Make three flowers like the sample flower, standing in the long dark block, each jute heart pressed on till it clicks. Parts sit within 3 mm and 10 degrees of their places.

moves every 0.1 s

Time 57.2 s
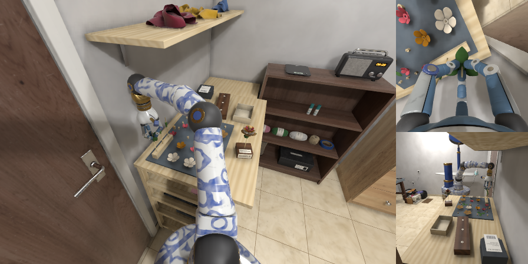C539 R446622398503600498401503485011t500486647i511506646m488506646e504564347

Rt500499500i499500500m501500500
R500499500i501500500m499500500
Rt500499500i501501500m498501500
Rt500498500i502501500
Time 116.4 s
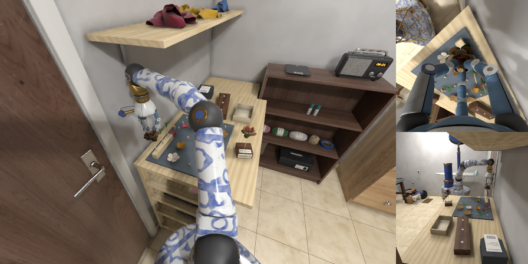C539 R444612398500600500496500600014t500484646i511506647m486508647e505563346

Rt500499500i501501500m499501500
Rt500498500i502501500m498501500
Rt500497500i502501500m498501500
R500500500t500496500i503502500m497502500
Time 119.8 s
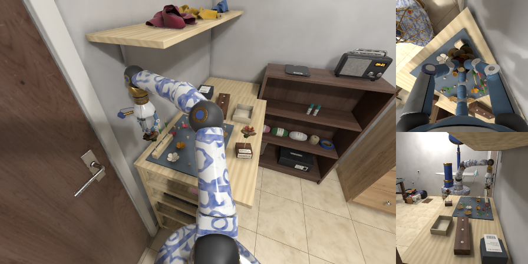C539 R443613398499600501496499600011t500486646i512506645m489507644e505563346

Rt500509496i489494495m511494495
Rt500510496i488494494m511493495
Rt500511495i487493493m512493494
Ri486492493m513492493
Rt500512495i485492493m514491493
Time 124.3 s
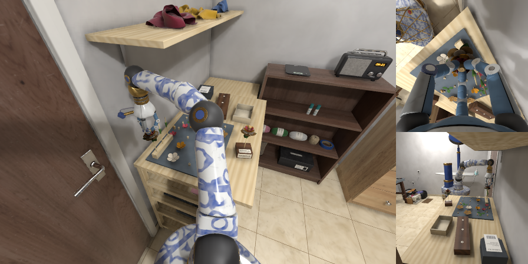C539 R443614398499600501496499600010t500486645i512506644m489507644e505563346

hold
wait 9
R500510502
R500506502
R499503501
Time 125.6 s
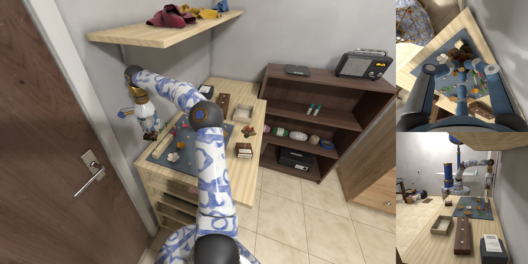C539 R444613398499600501496499600011t500486645i512506645m489507644e505563346

R499500501
R500498501
R500496501
R500495500
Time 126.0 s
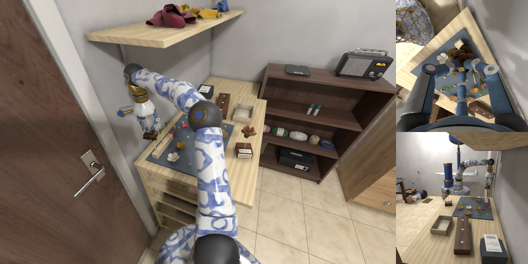C539 R443612398500600500496500600011t500486646i512506645m489507645e504563346

R500497499
R500498500
R500499500
hold
hold
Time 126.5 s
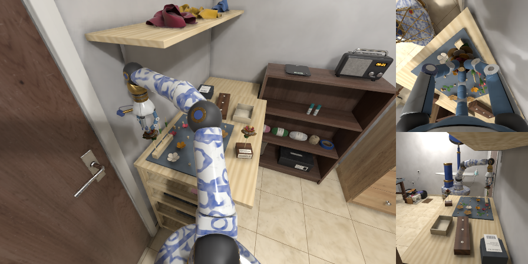C539 R443611398500600500496500600011t500486646i512506645m489507645e504562346

R500502500
R500503500
R501504500
R501503500
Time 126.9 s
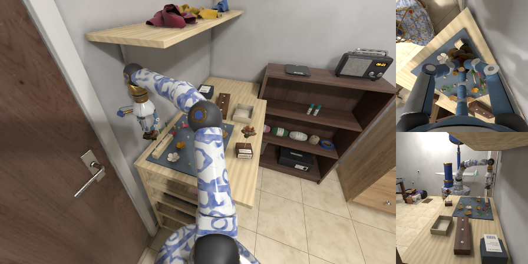C539 R444612398500600500496500600011t500486646i512506645m489507645e504563346

R500502500
Ri475486482m525486483
hold
hold
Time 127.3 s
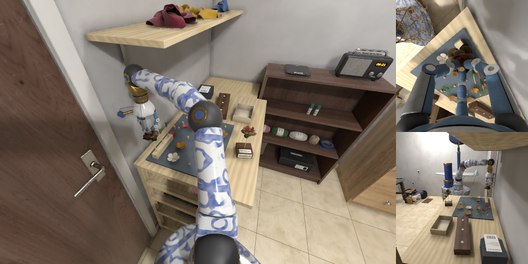C539 R443613398500600500496500600011t500486646i512506645m489507645e505563346

R500499500t500511495i486492492m513493492
R500498500t500501500i499500500m500500499
R500497500t500499500i500501500m499500500
R500496500t500499500i501501500m499501500
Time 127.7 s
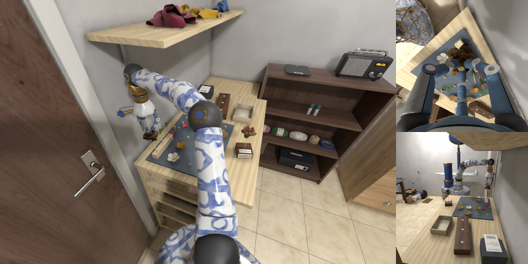C539 R444612398500600500496500600014t500484647i513507646m487507645e504563346

R500492500503498501500t500498499i501501499m499501499
R501489499506497502500t500498499i502501499m498501499
R502489497511495503500t500491500i509505500m491505501
R502491496515494504500t500489501i510506501m490506502
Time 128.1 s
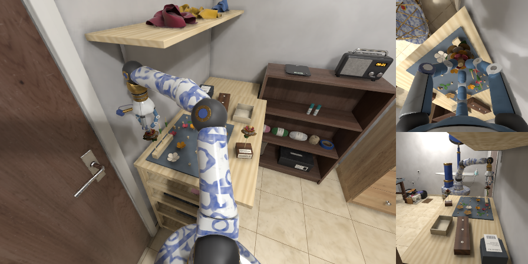C539 R444609398498600507493493600018t500482646i514508645m486508645e508558342

R503494494516493505500t500492501
R504498494516492506500
R504500494517492506500m498501500
R504500493517493506500i501501500
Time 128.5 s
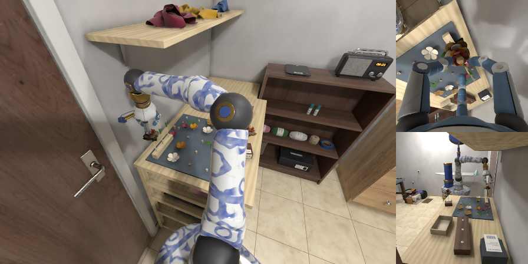C539 R445607396488594533483465592039t500472647i524513647m477514646e519549330

R504500493517493505500m499500500
R504500494517492505500
R503500493517492506500
R504500493517492506500
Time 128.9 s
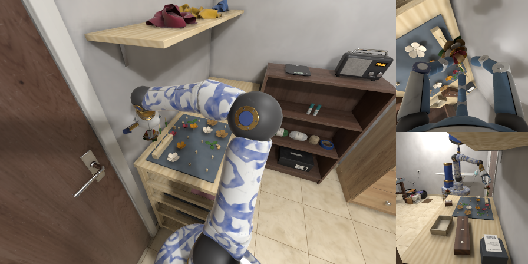C539 R446607394477581554477441578040t500472647i524514647m476514646e526541315

R504500494517492505500
R503500495516493505500
R502500495513494505500
R502499496511495504500e485491470
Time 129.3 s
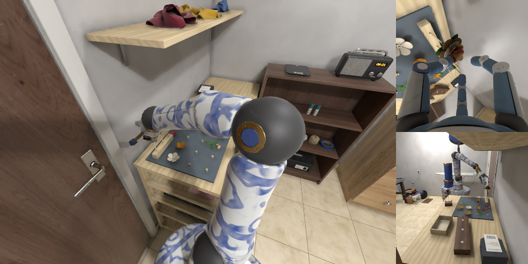C539 R447607392467566567474425561040t500472647i524514647m476514646e523535298

R503500498509496503500e489495480
R502501497508496503500
R501501497507497502500
R501500499505498502500e514503507
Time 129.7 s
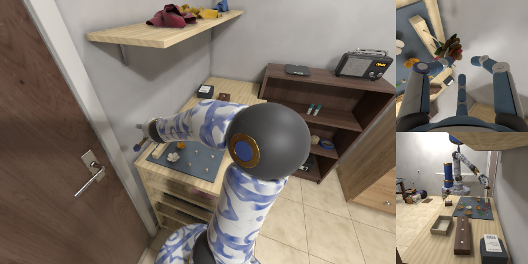C539 R448608391460555573474417548040t500472647i524514647m476514646e522534293

R500500500
hold
hold
hold
hold
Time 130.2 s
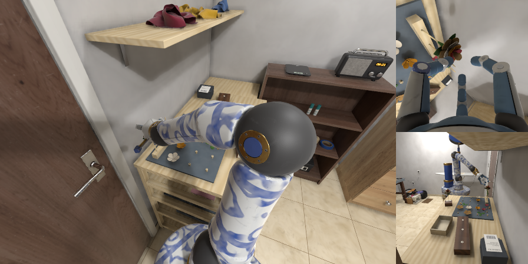C539 R447608391459553574474415547040t500472647i524514647m476514646e524534294

Rt500497500i499499500m501499500
Rt500481500
Rt500475502
Rt500475501
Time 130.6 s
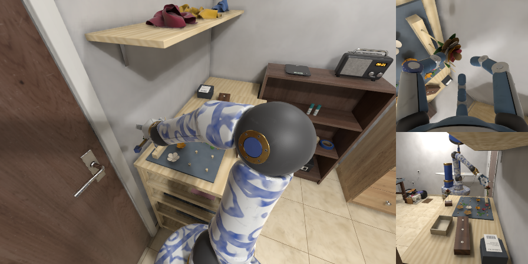C539 R447608391459553574474415547049t500456648i524513646m477513646e524534294

Rt500480499
Rt500484499
Rt500488499
Rt500492500
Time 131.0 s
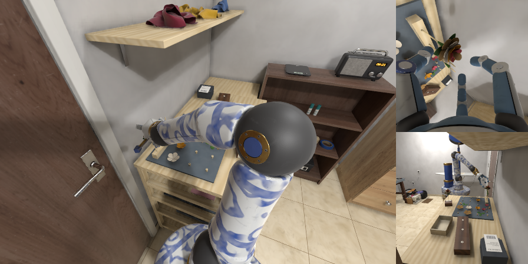C539 R447608391459553574474415547065t500432647i523513646m477513646e524534294

Rt500493500
Rt500493500
Rt500493499
Rt500493499
